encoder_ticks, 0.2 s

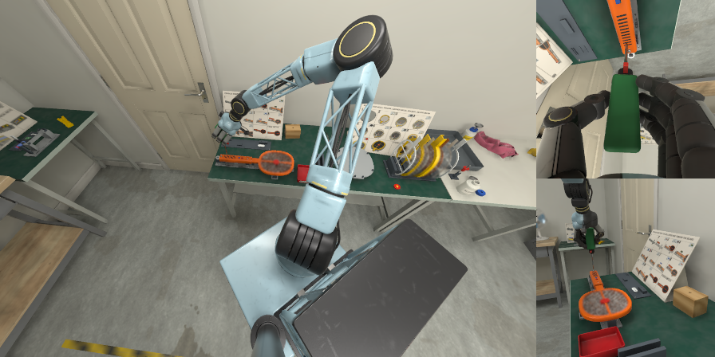R joints 59 50 62 114 -53 20 -94, 765 -45 241, 46 32 -83, -58 82 0, 36, tips 0 -32 175, 30 24 178, 0 27 178, -30 22 178. Torso joints 572. Camera 0 164 913, 47 -32 -82, -55 -83 0
2721,2612,2759,3344,1440,2278,976,36,0,-32,175,30,24,178,0,27,178,-30,22,178,572

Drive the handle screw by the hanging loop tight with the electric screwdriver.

2664,2608,2733,3318,1436,2271,1006,21,0,-2,163,30,7,172,0,9,172,-30,7,172,572
